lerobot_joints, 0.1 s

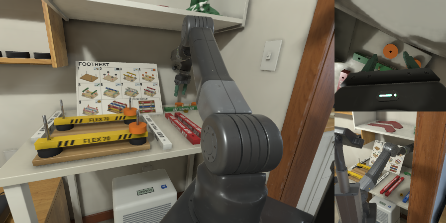R joints 47 60 34 7 79 -43, 530 -567 86, 17 -2 -98, -8 -100 0, 74. Torso joints 431. Base. Camera 12 324 286, 54 -79 -30, -82 -58 4
{"j1.pos": 47.2, "j2.pos": 60.1, "j3.pos": 33.8, "j4.pos": 6.6, "j5.pos": 78.5, "j6.pos": -43.4, "grip.pos": 68, "t1.pos": 431.3, "forward.pos": 0.0, "left.pos": 0.0, "turn_left.pos": 0.0}

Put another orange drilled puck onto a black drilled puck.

{"j1.pos": 47.3, "j2.pos": 61.0, "j3.pos": 35.4, "j4.pos": 6.7, "j5.pos": 76.0, "j6.pos": -43.8, "grip.pos": 67, "t1.pos": 431.3, "forward.pos": 0.0, "left.pos": 0.2, "turn_left.pos": 0.0}
